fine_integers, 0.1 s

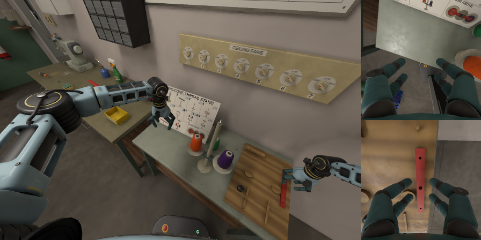R 363 -547 56, 0 0 -100, -49 -87 0, 34, tips 19 -25 131, 19 25 131, -19 25 131, -19 -25 131. L 539 128 248, 0 0 -100, -17 -98 0, 59, tips 19 37 131, 19 -38 131, -19 -37 131, -19 37 131. Base. Camera 132 5 730, 68 6 -73, 8 -100 0
36256,-54671,5553,30399,-7889,-39,3360,1857,-2530,13092,1857,2450,13114,-1857,2479,13078,-1857,-2472,13117,53940,12820,24794,31268,-2727,-9,5878,1873,3742,13114,1857,-3756,13096,-1857,-3664,13095,-1857,3664,13128,0,0,0

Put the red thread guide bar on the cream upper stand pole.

36373,-54642,2095,30393,-7885,-27,3399,1857,-2533,13096,1857,2486,13121,-1857,2515,13086,-1857,-2468,13109,53977,12807,24774,31264,-2727,-18,5829,1873,3722,13113,1857,-3721,13095,-1857,-3640,13137,-1857,3683,13132,-27,-5,-1
